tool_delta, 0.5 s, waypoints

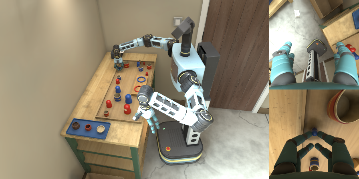R -231 1091 1497, 1 100 0, 100 -1 -1, 11, tips 19 -12 131, 19 15 131, -19 9 129, -19 -9 129. L 6 828 618, 0 100 0, -72 0 70, 112, tips 19 66 131, 19 -66 131, -19 -66 131, -19 66 131. Base. Camera 1139, -5 68 73, 100 7 0

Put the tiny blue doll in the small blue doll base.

R474512467500500500489t500505498i500493498m500500500r500500500 L500500500 B500500500
